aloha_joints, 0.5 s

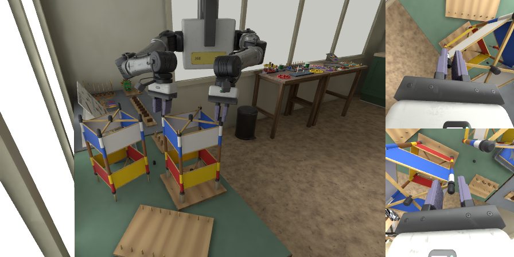R joints 77 33 -65 76 65 -101 72, 655 -254 347, 14 -10 -99, -58 -82 0, 32. L joints 89 -7 -87 32 79 -67 18, 749 -48 350, 39 -16 -91, -37 -93 0, 13. Torso joints 402. Camera 1405 -191 676, -87 6 -48, 7 100 -1
[1.551, -0.120, -1.521, 0.557, 1.384, -1.166, 0.323, 0.13, 1.340, 0.571, -1.139, 1.323, 1.137, -1.764, 1.255, 0.34, 0.402]

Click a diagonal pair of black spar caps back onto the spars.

[1.559, -0.119, -1.513, 0.559, 1.385, -1.180, 0.321, 0.00, 1.340, 0.570, -1.139, 1.322, 1.136, -1.764, 1.255, 0.34, 0.403]
